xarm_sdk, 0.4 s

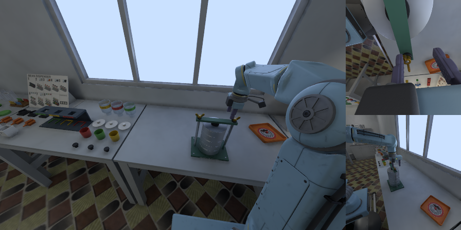R 501 -31 263, -2 0 -100, 100 -2 -2, 52. Camera 24 195 601, 80 10 -60, 12 -99 0
arm.set_servo_cartesian([501.2, -30.7, 263.1, -179.1, -0.2, 88.8])
arm.set_gripper_position(613)

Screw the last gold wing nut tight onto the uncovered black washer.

arm.set_servo_cartesian([495.0, -34.2, 269.6, -179.9, -0.5, 89.0])
arm.set_gripper_position(606)
